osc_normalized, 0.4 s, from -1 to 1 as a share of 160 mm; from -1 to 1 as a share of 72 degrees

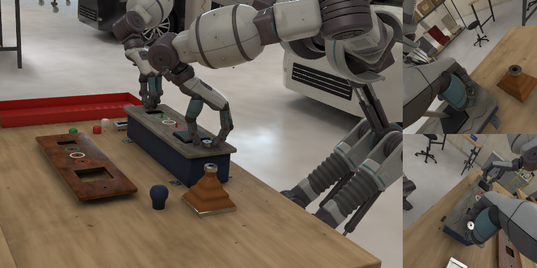R 710 -42 123, 1 0 -100, -25 97 0, 30, tips 21 33 153, 30 83 155, 6 83 154. L 640 360 125, 1 0 -100, 98 -22 1, 31, tips 22 -32 153, 30 -83 154, 6 -83 155. Base. Camera 1106 1714 606, -30 -90 -31, -95 30 6

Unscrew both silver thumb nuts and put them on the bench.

[0.002, 0.001, 0.000, 0.001, -0.001, 0.017, 0.73, 0.001, 0.021, 0.000, 0.000, -0.036, 0.000, 0.000, -0.041, 0.000, -0.004, -0.002, -0.002, 0.001, -0.001, 0.021, 0.67, -0.005, -0.017, 0.000, 0.000, 0.029, 0.000, 0.000, 0.032, 0.002, 0.000, 0.000, 0.000]
